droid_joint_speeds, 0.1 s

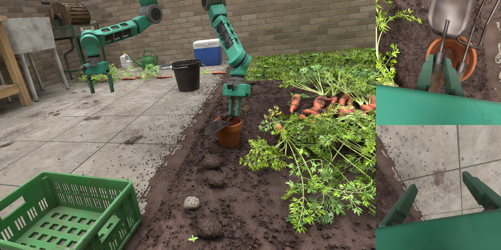R joints 20 -23 8 98 151 98 -64, 286 -337 352, 2 1 -100, 25 -97 0, 104. L joints 43 -41 18 74 37 -46 116, 190 324 219, 36 -3 -93, -26 -96 -7, 22. Torso joints 12. Base. Camera 1157 677 626, -79 -48 -38, -47 87 -12

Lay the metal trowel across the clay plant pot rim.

[0.01, -0.01, 0.00, 0.01, 0.00, 0.00, -0.01, 0.00, 0.03, 0.03, -0.02, -0.04, 0.01, 0.01, -0.05, 1.00, 0.000, 0.000, 0.000, 0.00]
